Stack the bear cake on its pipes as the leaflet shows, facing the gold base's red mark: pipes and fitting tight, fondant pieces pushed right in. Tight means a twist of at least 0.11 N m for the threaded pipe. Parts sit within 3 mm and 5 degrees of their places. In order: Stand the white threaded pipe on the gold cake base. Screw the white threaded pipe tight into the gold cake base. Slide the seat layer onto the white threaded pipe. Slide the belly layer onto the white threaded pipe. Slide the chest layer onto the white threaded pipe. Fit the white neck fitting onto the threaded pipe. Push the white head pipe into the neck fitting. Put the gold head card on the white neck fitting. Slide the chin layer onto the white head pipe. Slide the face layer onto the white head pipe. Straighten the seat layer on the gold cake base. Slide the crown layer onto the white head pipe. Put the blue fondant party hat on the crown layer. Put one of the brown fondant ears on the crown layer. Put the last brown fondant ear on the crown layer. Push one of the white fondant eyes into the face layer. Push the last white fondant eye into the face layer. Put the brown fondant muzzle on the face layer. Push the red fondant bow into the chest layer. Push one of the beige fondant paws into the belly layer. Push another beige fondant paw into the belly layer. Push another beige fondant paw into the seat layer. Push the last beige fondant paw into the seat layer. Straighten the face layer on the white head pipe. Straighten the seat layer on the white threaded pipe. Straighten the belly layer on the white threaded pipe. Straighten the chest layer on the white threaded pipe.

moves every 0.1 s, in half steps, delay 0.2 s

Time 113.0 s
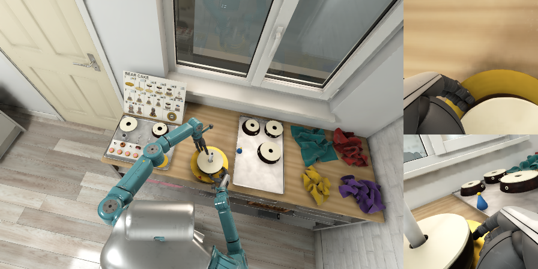C560 R547804357452553570582500557057t515498625i515596625m506544575e569796241 L528795385546559434534419452071t515495625i524410625m506410625e462739353

R504500495t499499500i500501500 Li500499500m500499500
Li499498500m500499500
hold
hold
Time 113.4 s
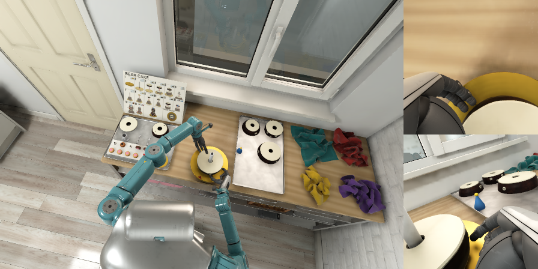C560 R549803355452553570583500556054t516500625i516593626m506544575e570796239 L527794387545559433533419451068t515495625i525413625m506412625e464738352

R501492496 L497494503
R505482491t500501500 L494488506t500503500i500497500m500497500
R508470490t500503500i500497500e520490499 L487482502502500501500t500505500i500495500m500495500
R508462490e523488502 L479482493505498504500
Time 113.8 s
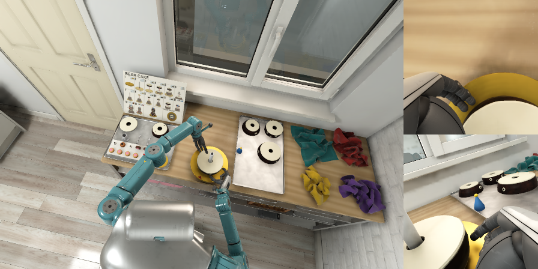C560 R549802355452553570583500556056t515499625i516594626m506544575e571796239 L527794387545559433533419451070t515496625i524411625m506411625e464738352

R502466494t500503500 L469486478509498505500m500498500
R501480498t500503499i500498499 L462490465512500508500
R500490500t500501500i500499500m500500499 L452490457517500512500
Rt500507500i500493500m500500497 L443488458523498519500
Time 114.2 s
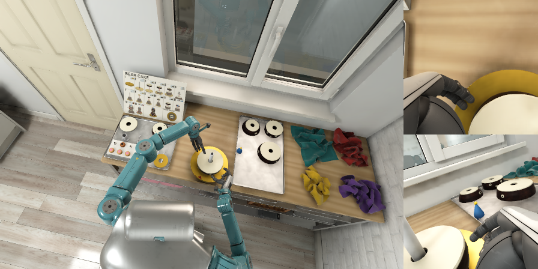C560 R550795353452553570583500556051t515502625i516591626m506544575e574794239 L521791384544564437536423448079t515500625i524406625m506406625e452737357

Rt500503500i500497500m500500499 L434486476535496527500
Rt500509500i500491500m500500499 L432482501547496536500
Rt500497500i500503500m500500502 L448480539549496536500e497456503
L469482570544496533500e525462501
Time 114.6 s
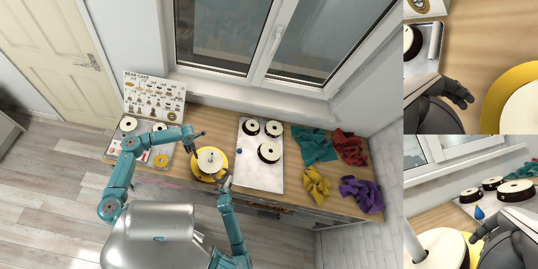C560 R550795353452553570583500556042t516508625i516585626m506544573e574794239 L506788380531586459551449431079t515500625i524406625m506406625e434733361

Rm500500501 L487488567530498523500e537478498
L498496548516498514500e527490497
L501498526
hold
